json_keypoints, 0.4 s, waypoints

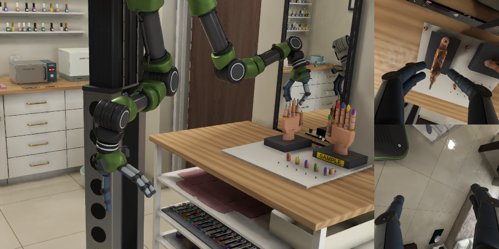R 142 -371 102, 50 0 -87, 87 0 50, 126, tips 0 -75 146, 12 74 147, -12 74 147. L 412 634 224, -11 4 -99, 94 -33 -12, 41, tips 0 29 146, 12 -28 147, -12 -29 147. Base. Camera 708 -1375 637, -36 89 -27, 92 38 4
{"right": {"points": [81.8, -371.1, 206.3, 78.7, -371.3, 65.8, 205.1, -371.3, 139.0], "thumb": [0.0, -74.8, 145.6], "index": [11.5, 73.6, 146.7], "middle": [-11.5, 73.6, 146.7]}, "left": {"points": [425.0, 629.0, 342.7, 440.4, 623.8, 220.0, 383.4, 644.0, 227.0], "thumb": [0.0, 29.4, 145.5], "index": [11.5, -28.5, 146.8], "middle": [-11.5, -28.6, 146.6]}, "base": [0.0, 0.0, 0.000]}

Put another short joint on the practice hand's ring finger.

{"right": {"points": [81.8, -371.0, 206.3, 78.7, -371.1, 65.9, 205.1, -371.1, 139.0]}, "left": {"points": [443.5, 598.7, 377.3, 459.0, 593.2, 254.6, 401.9, 614.0, 261.7], "thumb": [0.0, 29.0, 145.7], "index": [11.5, -28.9, 146.8], "middle": [-11.5, -29.4, 146.5]}}
